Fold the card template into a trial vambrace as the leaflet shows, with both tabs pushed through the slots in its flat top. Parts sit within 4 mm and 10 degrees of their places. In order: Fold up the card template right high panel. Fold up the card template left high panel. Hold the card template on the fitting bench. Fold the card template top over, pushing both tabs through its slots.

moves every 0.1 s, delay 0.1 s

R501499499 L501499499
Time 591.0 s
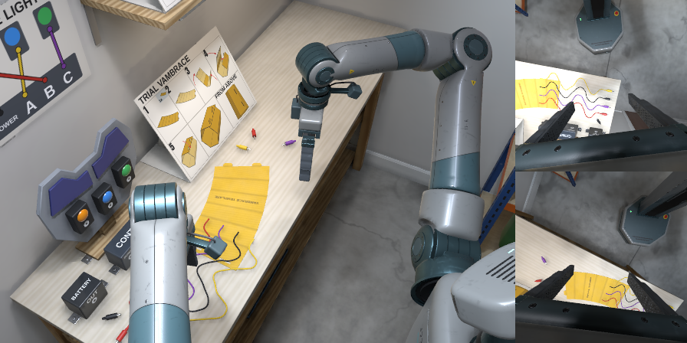C548 R530709448500600500484500401128e612652470 L465703354500600500484500401128e484650272

B499498501
B497494503
B493487505
R502499500 B490480508
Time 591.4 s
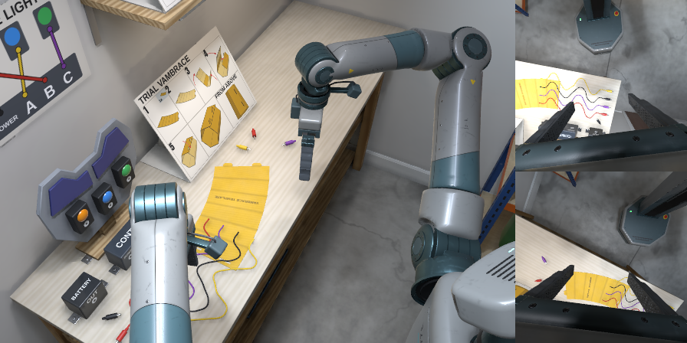C548 R530709448500600500485500401128e612652471 L466704355500600500485500401128e485650273

B487473511
B484467514
B481461516
B478456518
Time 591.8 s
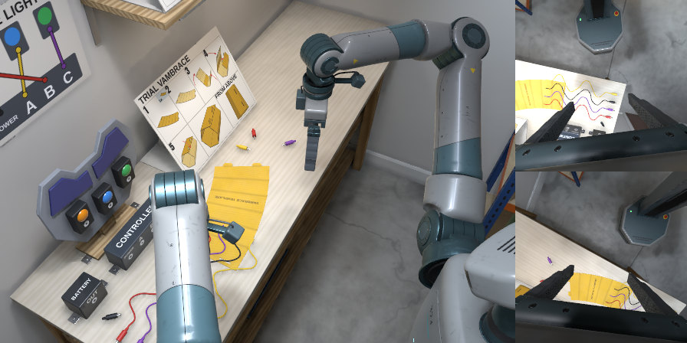C548 R534709457500600500488500401128e614652481 L473703361500600500488500401128e493650279

B476451520
B474447523
B472443524
B470440525
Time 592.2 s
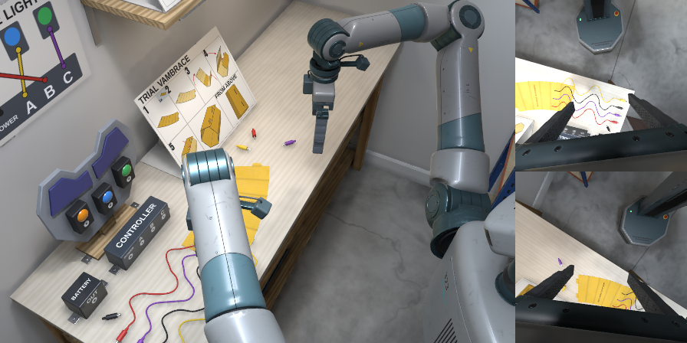C548 R538709472500600500494500400128e617652499 L484703373500600500494500400128e508650291

B470437526
B469435527
B468433528
B467433528
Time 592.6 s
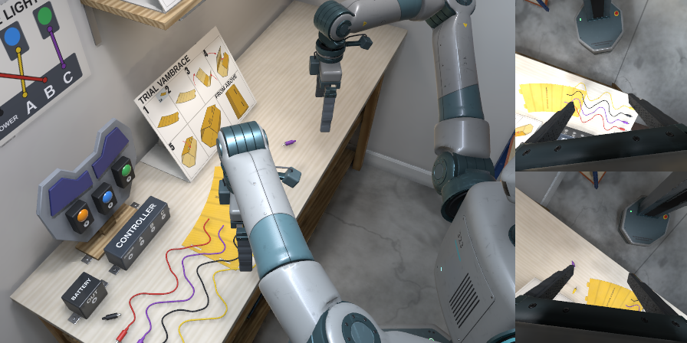C548 R543709491500600500502500400128e619652524 L496703388500600500502500400128e527650308

B468433528
B468434527
B469435527
B470438526
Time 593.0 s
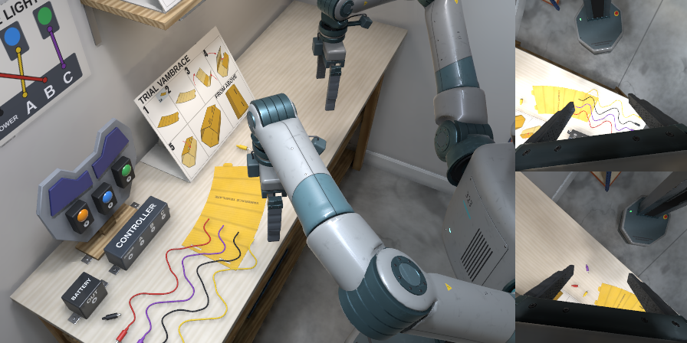C548 R547709512500600500510500401128e620652551 L508703405500600500510500401128e545650328

B471441525
B473444523
B475448522
B477453520
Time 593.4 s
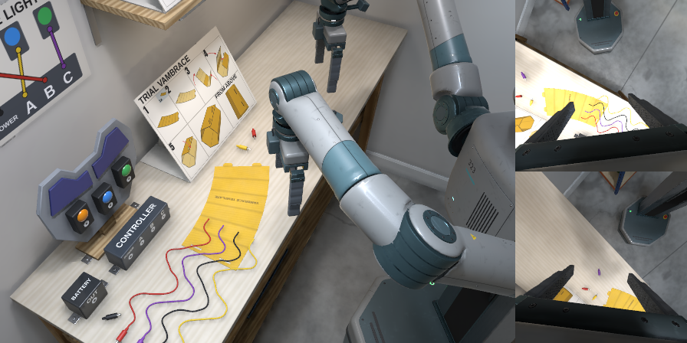C548 R548709530500600500517500401128e618652575 L518703421500600500517500402128e561650347

B479459517
B482464515
B485470513
B489476510
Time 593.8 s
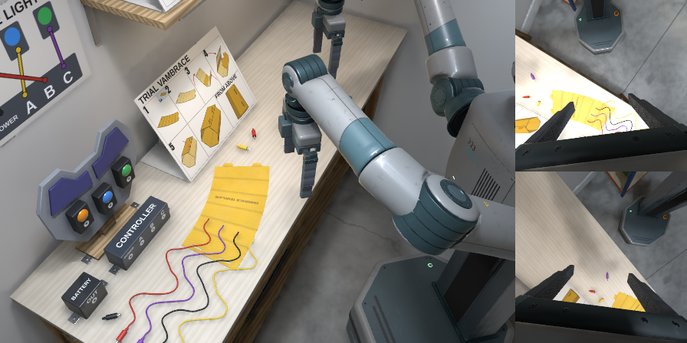C548 R548709543500600500522500402128e616651591 L523703432500600500522500402128e570650361

B492483507
B495490504
hold
hold
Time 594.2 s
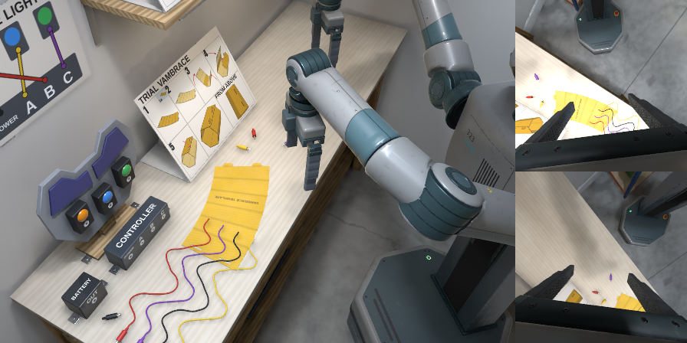C548 R548709547500600500524500403128e615651599 L525703436500600500524500403128e574650367

L502499498
hold
hold
hold
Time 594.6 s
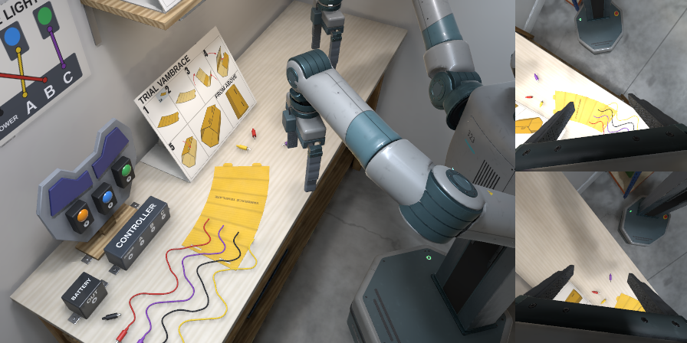C548 R548709547500600500524500403128e615652599 L525703435500600500524500403128e574650367

hold
hold
hold
R501497499 L502498499
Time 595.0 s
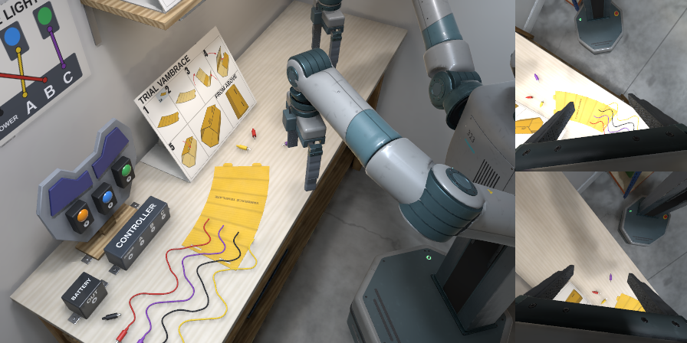C548 R548709547500600500524500403128e615652599 L525703436500600500524500403128e574650367

R501493500e498494500 L502493500e499495502
R502486500e498488500 L502486500e499488502
R502479499e498480500 L501478500e499480502
R502472499e498474499 L501472499e499475503
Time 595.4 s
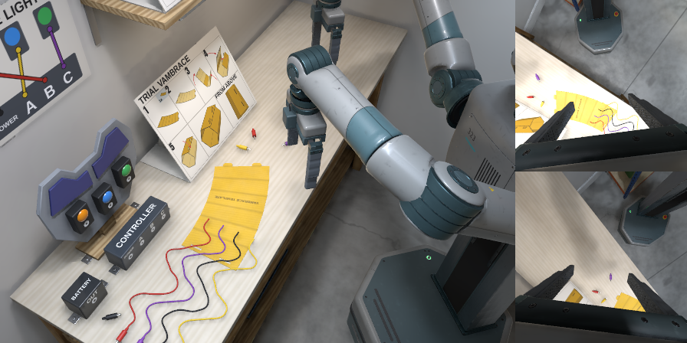C548 R548707547500600500524500403128e615650599 L525701436500600500524500403128e575648367

R502466499e499469498 L501466499e499472504
R501464499e499468498 L502465499e499471503
R501466499e499469499 L502467499e499471503
R501469499e498471499 L502470499e499472502
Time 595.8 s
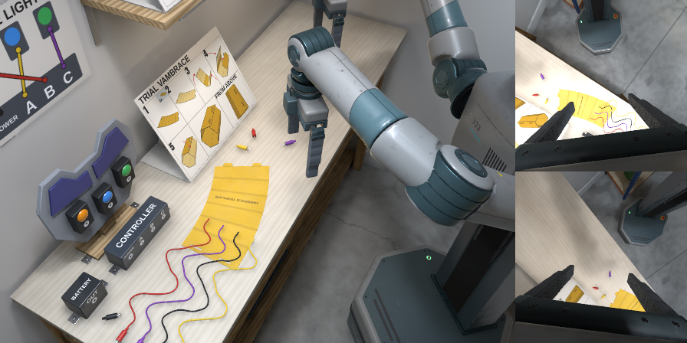C548 R548696547500600500524500403128e615641599 L525691436500600500524500403128e575639368

R502472499e498473500 L501472499e499474502
R502472500e498473500 L501472499e499474502
R502472499e498472500 L501471499e498474502
R502471499e498471500 L502471499e498473502
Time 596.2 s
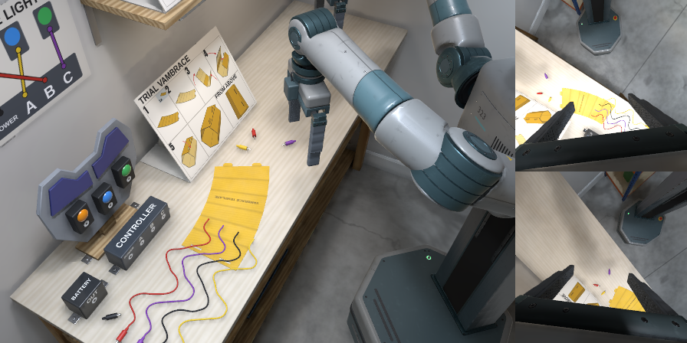C548 R548687547500600500524500403128e615632599 L525682436500600500524500403128e575630368

R502471499e498471500 L502471499e498473502
R502470499e498471499 L502470499e499472502
R501471499e498472499 L501471499e499473502
R501471499e498472499 L501471499e499474502
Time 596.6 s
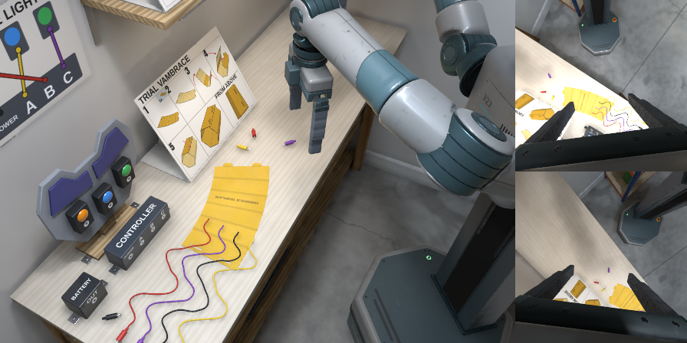C548 R548678547500600500524500403128e615623599 L525672436500600500524500403128e575621368

R501472499e498473500 L502473499e498475502
R502472499e498473500 L502472499e498474502
R502473500e498473500 L502474499e498474501
R502477500e497475501 L502477499e498475501
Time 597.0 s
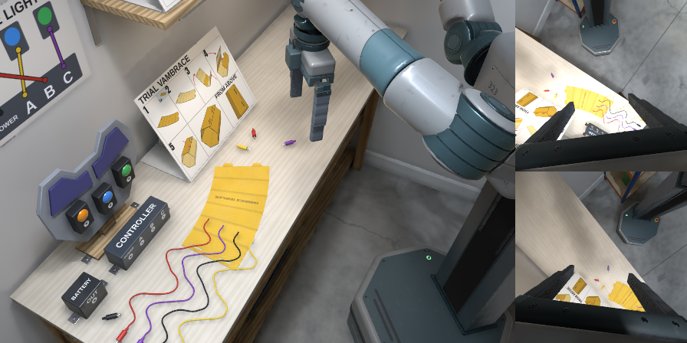C548 R548669547500600500524500403128e615614599 L525664436500600500524500403128e575612368

R502484499e497482501 L502484499e498482501
R501491499
hold
hold
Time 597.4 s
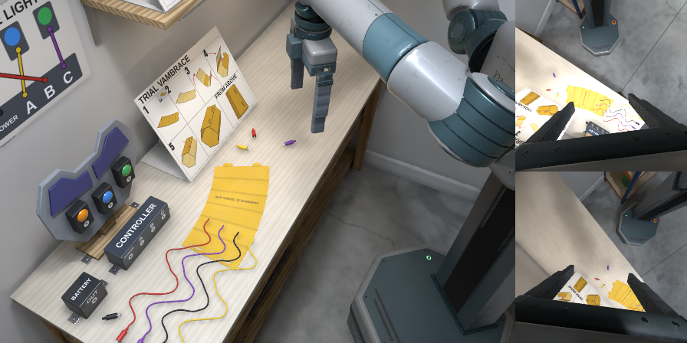C548 R548665547500600500524500403128e615608599 L525659436500600500524500403128e575605367

hold
hold
R513507494495503496462 L505499501502497500460
R524517488490506492500 L507500504505493499460
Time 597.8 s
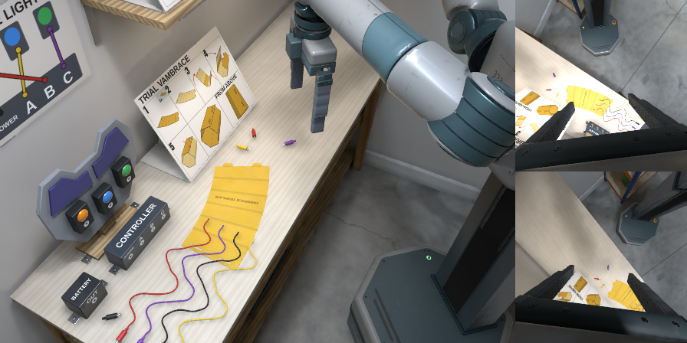C548 R548665547500600500524500403127e615608599 L525659436500600500524500403128e575605367

R534526482484509488500 L510501506507488498460
R539530478480512486500e504552524 L512502509509485498460
R541530475478514484500e513546522 L513502509510483497460
R539526471475516484500e525527515 L515504511511481496474
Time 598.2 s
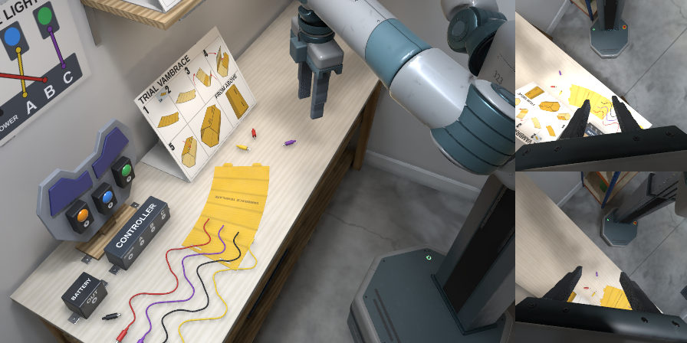C548 R558673542511598482512480403090e616619605 L528660438501600507536506407042e575606365

R536522468473518484500e534513509 L516505512513479494500
R531517464471521485500e540507507 L518508514515476492500
R523513461467525485500e540507505 L519513518517473489500
R511508459464527485500 L519519523519469486500
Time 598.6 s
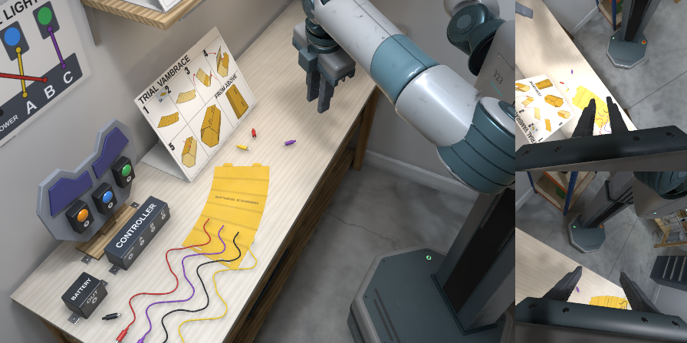C548 R569681532520584450488452413090e626625609 L532662442504597522558516420026e576608358

R497503459462529486500 L519526527521466483500
R479498459462528487500 L519532530522464479500
R462494457462527489500 L518538531522463476500e496539471
R447492454464523491500 L518544532522463473500e496542473
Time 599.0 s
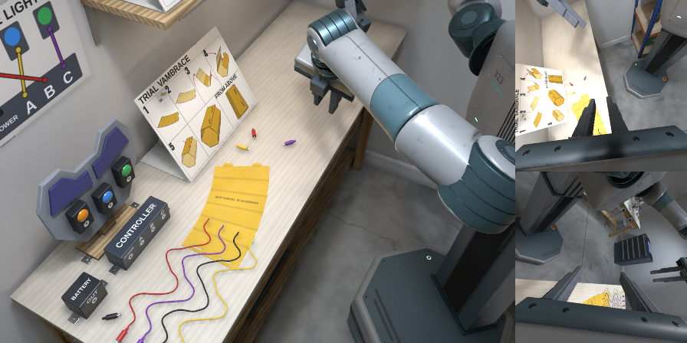C548 R567682518510553416456426449090e636630611 L538671451509589546586516451026e576616349

R436492451468518493500 L516549532521463472500
R431493448474511495500 L516554532521464470500
R431494444481505498500 L517558531520464469500
R434496439488500500500 L518561529519464468500
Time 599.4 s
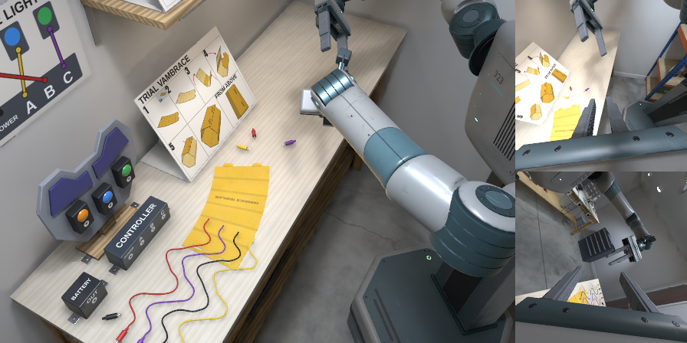C548 R547680503496520402444419485090e623645613 L543687462511572568599493491026e574629341

R439498435493497502500 L520563527517465467500e493542495
R444501431498495504500 L522566525516465467500e492537501
R449506429502493506500 L524568524516465466500e489534509
R452513427507492507500 L526570522515464466500
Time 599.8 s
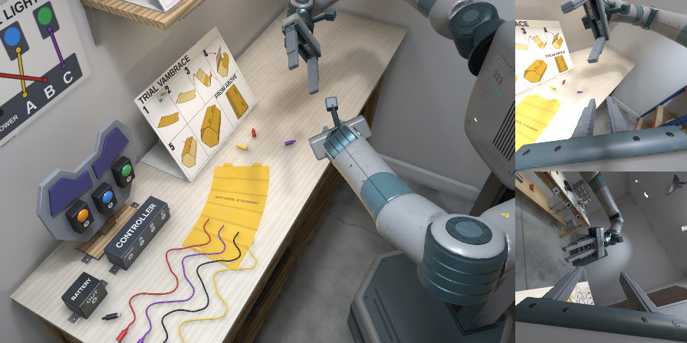C548 R527680483500513401445417490090e595666607 L549707471505555584587456524026e572642338

R455522427511491508500 L528570520514464466500
R458532428516491508500 L529571517513464467500
R461542432520491509500 L530570514513463468500e487569524
R463552439524492509500 L529568511513463470500e494585522
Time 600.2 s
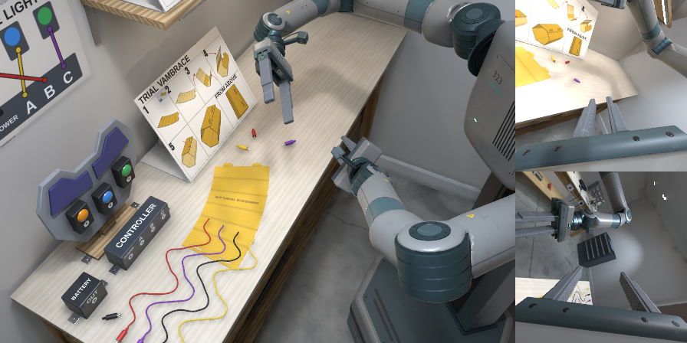C548 R512688461509524403453415474090e568678589 L557730478488542590549424542026e568654344

R463562447528493510500 L526565508513463473500e504598519
R462571459531494510500 L522560506513463477500
R461577472535495511500 L517554503512463481500
R458581486538496512500e460482433 L510547500512464485500
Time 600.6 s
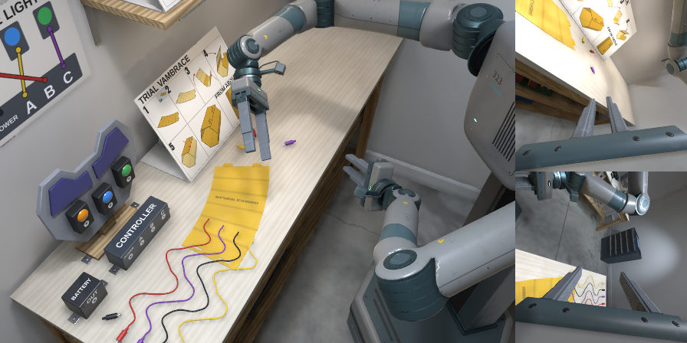C548 R499708444514552415465423447090e548677568 L565751481464536586506409541026e567684350

R455582500540498513500e464479433 L503541496512465490500
R450579514543500514500 L497535492511467495500
R444574528545502516500 L492530488511468500500e549578517
R440563538545503518500 L489524484510469504500e547567518
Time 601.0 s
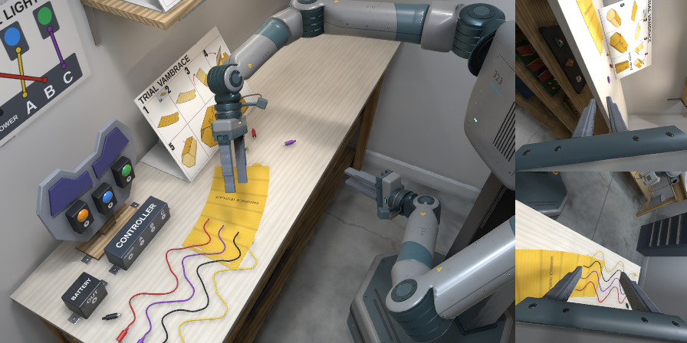C548 R485734444508583445475448418090e536672548 L566764480438531572482405526026e580716355

R438552545544504519500 L487519482509471508500e545558520
R443542544538504518500 L487514480508473510500e542549520
R454537537530503515500 L489510480508475512500e539542521
R467537528521503512500 L491506480507478513500e534534520
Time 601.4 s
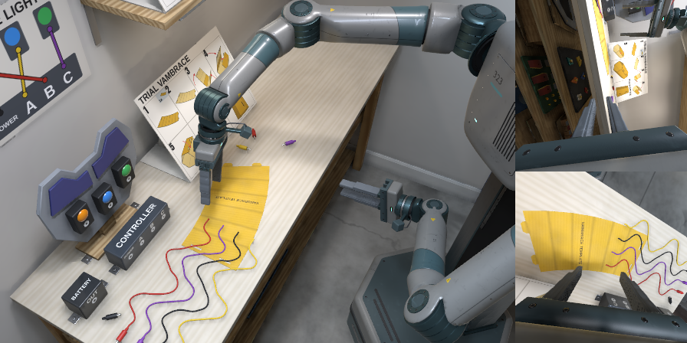C548 R466752457490599486478484404090e530667529 L561771475416520551483402511026e595736361

R477539519514502509500 L494503481506481513500e528528519
R484537513509501506500 L497501483504484511500e522521516
R488532509506501504500 L500500487503488509500
R492521506504501503500 L501499492502492506500
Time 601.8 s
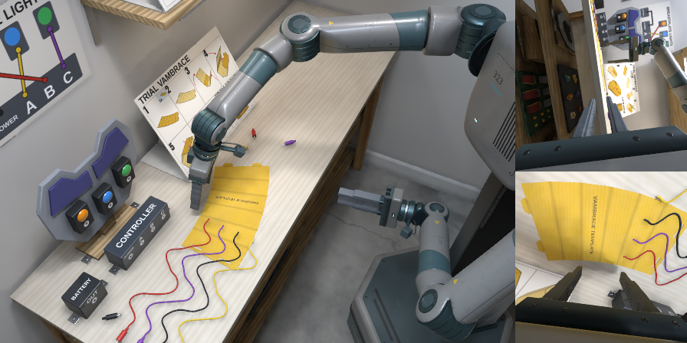C548 R458764463482598502477498403090e529671520 L559772469406505533495400502026e605746366

R497512503
L501499497501498502500
R501501501501500501500
hold
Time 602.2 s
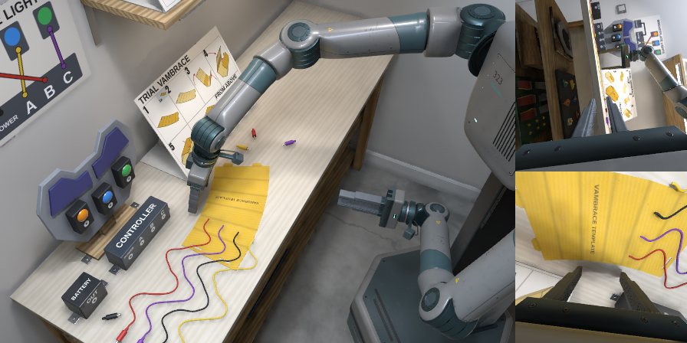C548 R457769464480598505476500403090e529674517 L559772468404501528499400500026e607749369

R501499500
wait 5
R502499499
R502501499
R502503499
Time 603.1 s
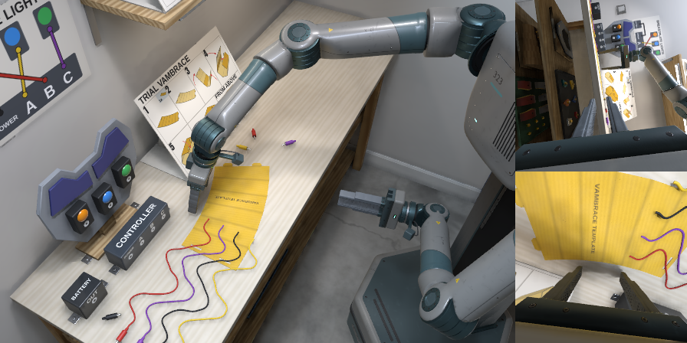C548 R457769464480598505476500403090e529674516 L559772467404501528499400500026e608749369

R502504500
R502504500
R502504499
R502504499
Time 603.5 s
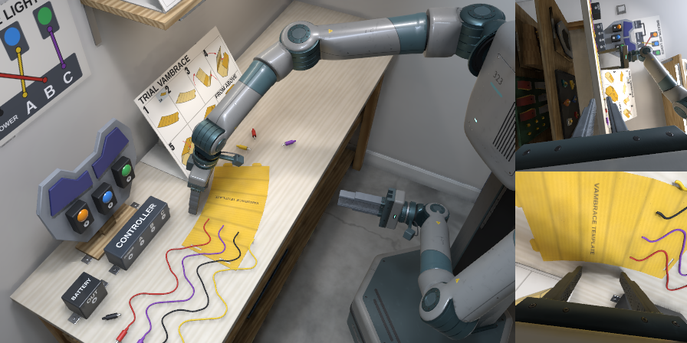C548 R457770464480598505476500403090e529675516 L559772467404501528499400500026e608749369

R502504499
R502504499
R502504499
R501504499
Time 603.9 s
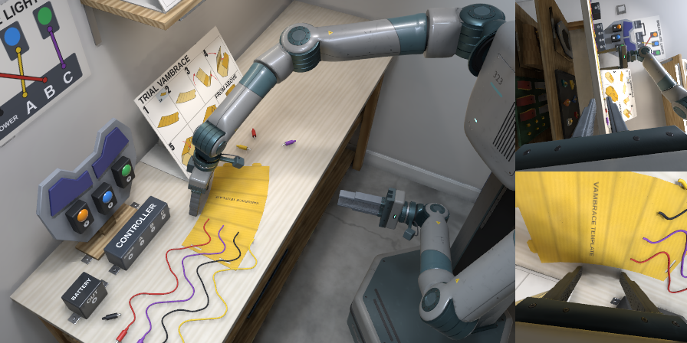C548 R457772464480598505476500403090e529676516 L559772467404501528499400500026e608749369

R501499500
hold
hold
hold
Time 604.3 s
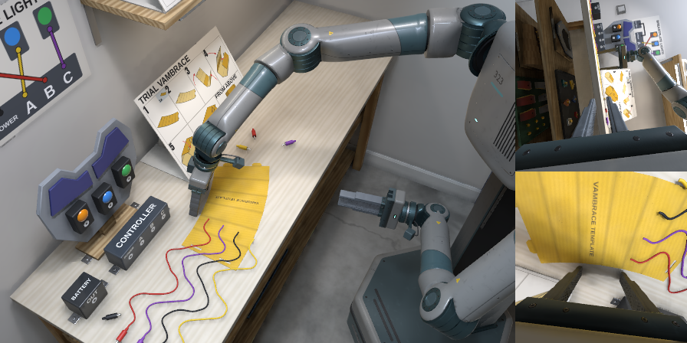C548 R457772464480598505477500403090e529676515 L559772467404501528499400500026e608749369

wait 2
R506499499
R511499498500501500500
R521499497500503500500
R530499495500505500500
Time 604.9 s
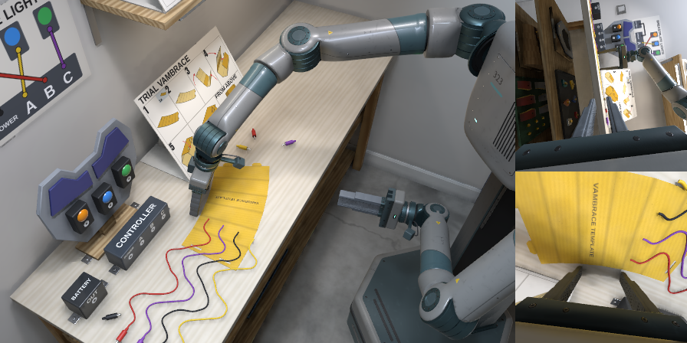C548 R458772464480598505476500403090e529676516 L559772467404501528499400500026e608749369

R537499495500507500500
R540499494500508500500
R541499496500508500500
R541499495500508500500
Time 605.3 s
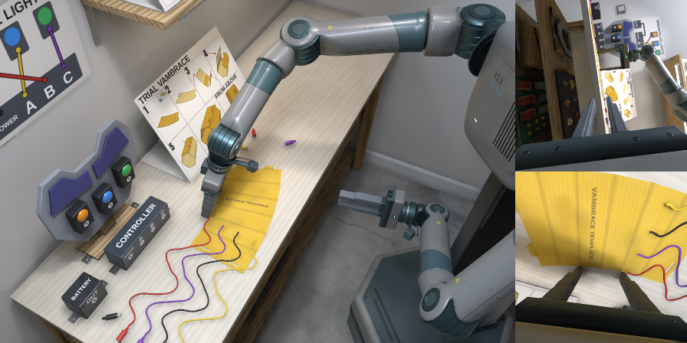C548 R468772463480598506470500405090e530674521 L559772467404500528499400500026e608749369

R542499494500508500500
R541499494500508499500
R541499491500508499500
R538499490500508499500
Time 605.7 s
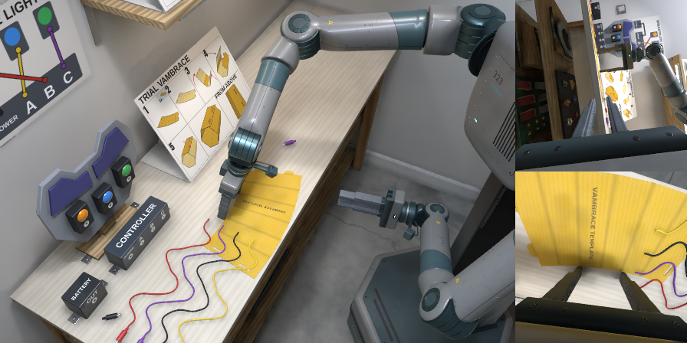C548 R481772461480598508462500408090e530672525 L559772468404501528499400500026e608749369

R534500490500507499500
R526499492500506500500
R516496496
R507492498
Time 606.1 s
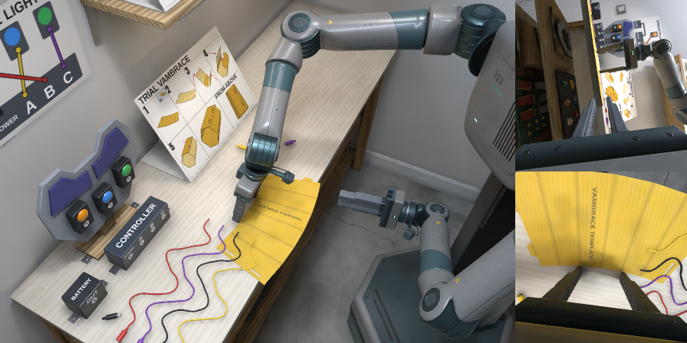C548 R491772458481598510454500411090e530672525 L559772467404501528499400500026e608749369

R500488500
R498488501
R499491501
hold
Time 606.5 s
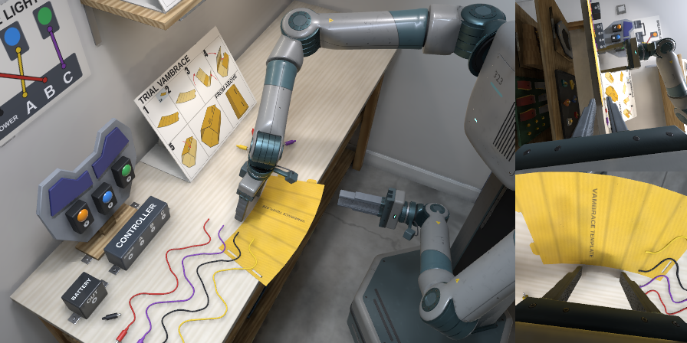C548 R492770458481598510453500412090e530671526 L559772467404501528499400500026e608749369

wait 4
R501498500
hold
R502497500
hold
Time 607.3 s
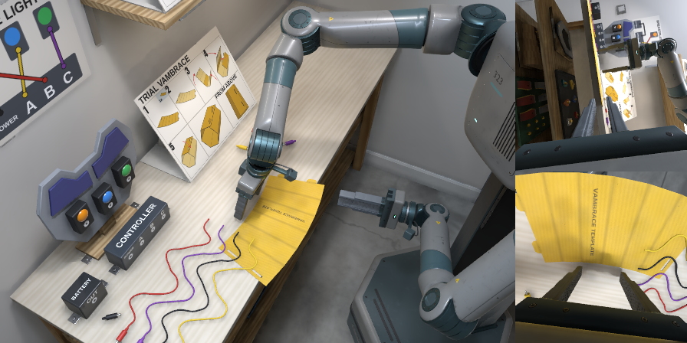C548 R492769458481598510453500412090e530670526 L559772467404501528499400500026e608749369

hold
R501499499
hold
hold
R505492503500503500489 L494499502
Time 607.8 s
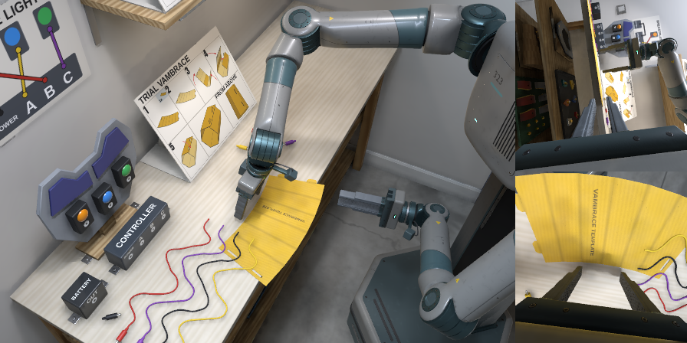C548 R492768458481598510453500412090e530670526 L559772467404501528499400500026e608749369

R510485509499507499500 L486500505
R522482522497516499500 L475500509500499501500
R535485535496526498500e508490539 L469500512
R547490547495534497500 L468499512
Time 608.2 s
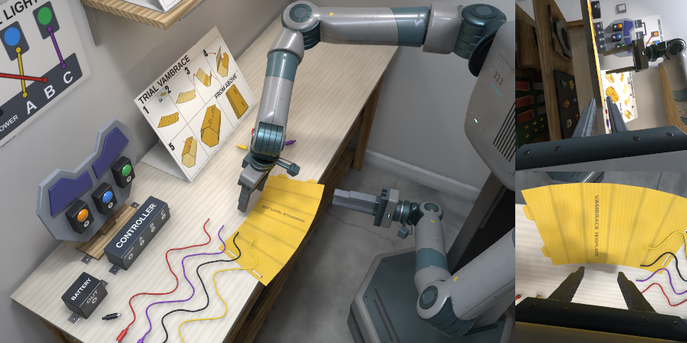C548 R496764462483598510444499417079e530668529 L554773469404500528500400500026e606748370

R553494553494539497500 L471499510e485492511
R556496555493542496500 L476499506e487492508
R557497555493543496500 L483499505500500500474e490493506
R557497556493543496500 L490500502
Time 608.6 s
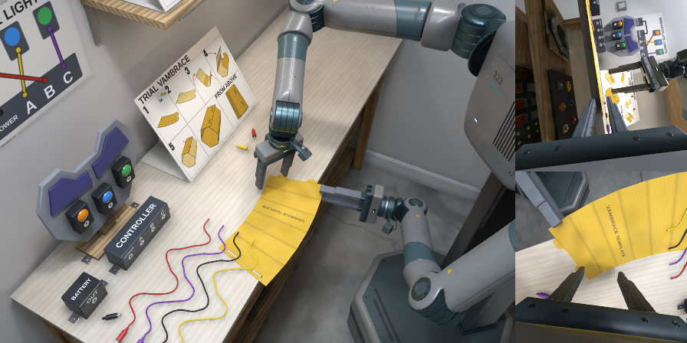C548 R512763478490599509415496448079e536667547 L545773473404500527500400500026e602746374

R558498556494543496500
R557498555494543496500
R555498552494541496500
R547498545495535496500
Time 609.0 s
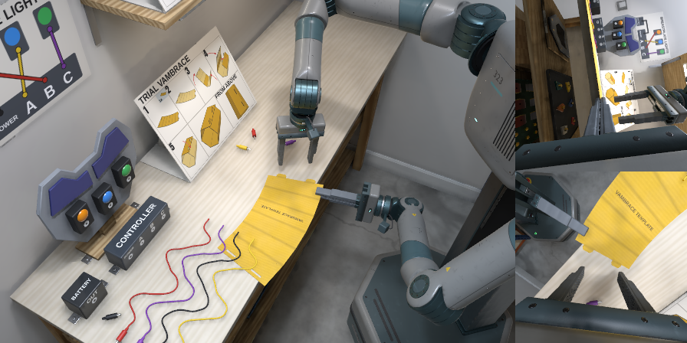C548 R530762496496600504400497493079e548669569 L543773473404500527500400500000e601745375

R537498535496528497500
R524498522498518498500
L501499499
hold
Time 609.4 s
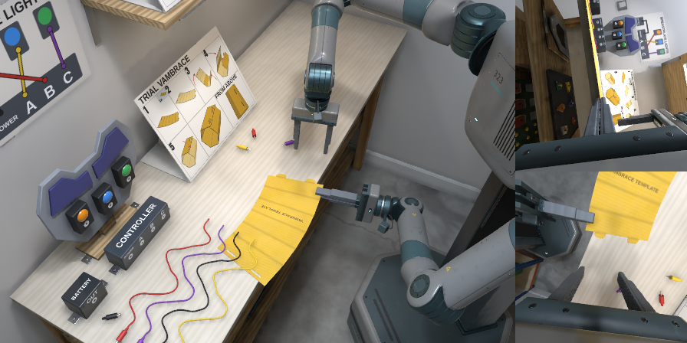C548 R541762507500600500403500523079e561670585 L543773473404500527500400500000e601745375

hold
hold
R501500500 L505499506
R501501500 L509499513
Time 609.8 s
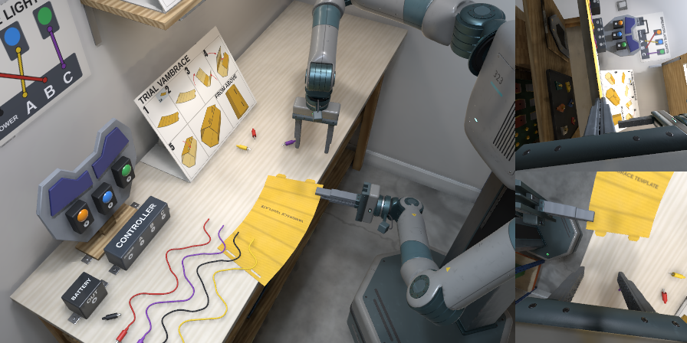C548 R542762507500600500403500524079e562670586 L543773473404500527500400500000e601745375

R501503499 L515499523
R501504499 L520499531
R501505499 L524499537e508510535
R501505500e498500498 L524499538500501500500
